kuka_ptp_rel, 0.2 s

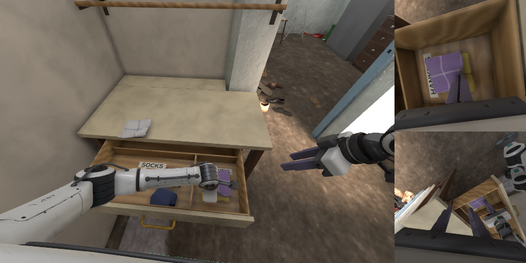R joints 15 64 -16 122 72 -78 -9, 431 -279 913, 31 31 -90, -71 70 -1, 50. L joints 44 9 -87 80 38 -68 -14, 398 -41 661, 17 -14 -98, -99 0 -17, 4. Torso joints 388. Base. Head 6 49. Camera 148 8 1354, 66 7 -75, 10 -100 0

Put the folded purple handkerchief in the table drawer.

L: PTP_REL {A1 0.01, A2 0.24, A3 0.12, A4 0.38, A5 0.35, A6 -0.23, A7 -0.09}
L: GRIP(19.8)
